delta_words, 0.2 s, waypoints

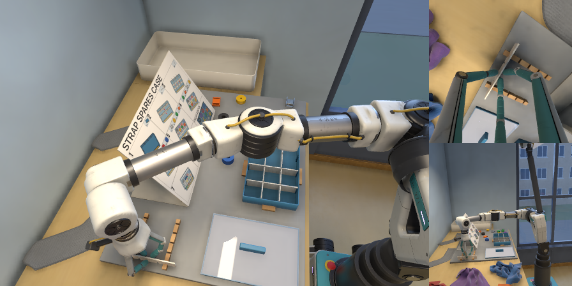R -207 772 219, 0 100 0, 21 0 98, 14, tips 0 -13 199, 11 7 200, -12 7 199. Base. Camera 816, -3 79 61, 100 3 0

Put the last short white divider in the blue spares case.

R right 0 ccw 1 close 14t500507500i493496500m507496500
